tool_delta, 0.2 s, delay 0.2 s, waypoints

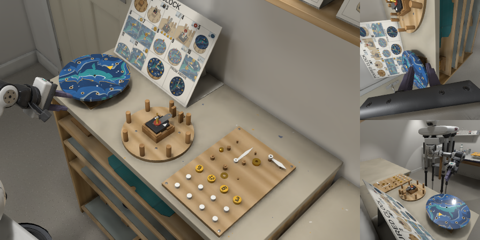R -337 905 957, 52 65 55, -39 76 -51, 31. Base. Camera 1020, 1 72 70, 100 -2 0

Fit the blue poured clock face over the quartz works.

R418480514556506507500 B501500500
